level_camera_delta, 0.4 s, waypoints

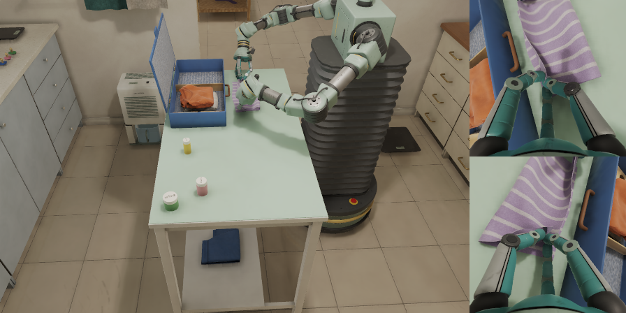R 29 969 1716, -7 71 -70, -100 -8 2, 8, tips 0 -14 146, -2 1 146, -17 9 145. L 34 966 1495, -13 72 69, 99 8 10, 4, tips 0 -2 145, 13 -6 148, -11 -8 143. Base. Camera 1855, 0 66 75, 100 1 0

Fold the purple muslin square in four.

R501498500500500500497t500507497i492493494m505497497 L504496500501499499496t500497498i486507492m502502499 B500500500
